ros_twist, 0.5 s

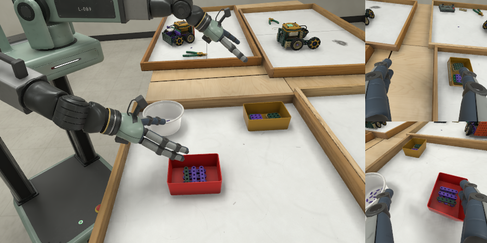R 638 187 115, 30 76 -57, 93 -37 0, 126, tips 0 -75 146, 12 74 147, -12 74 147. L 550 603 197, 51 56 -65, 74 -67 0, 126, tips 0 75 145, 12 -74 146, -12 -74 147. Camera 1048 -123 524, -61 54 -58, 70 71 -8

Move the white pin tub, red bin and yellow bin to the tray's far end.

right_twist: {linear: {x: 0.072, y: -0.031, z: -0.009}, angular: {x: -0.15, y: 0.11, z: -0.56}}
right_gripper: {position: 0.126}
right_thumb: {thumb_x: 0.000, thumb_y: 0.000, thumb_z: 0.000}
right_index: {index_x: 0.000, index_y: 0.000, index_z: 0.000}
right_middle: {middle_x: 0.000, middle_y: 0.000, middle_z: 0.000}
left_twist: {linear: {x: 0.000, y: 0.000, z: 0.000}, angular: {x: 0.00, y: 0.00, z: 0.00}}
left_gripper: {position: 0.126}
left_thumb: {thumb_x: 0.000, thumb_y: 0.000, thumb_z: 0.000}
left_index: {index_x: 0.000, index_y: 0.000, index_z: 0.000}
left_middle: {middle_x: 0.000, middle_y: 0.000, middle_z: 0.000}
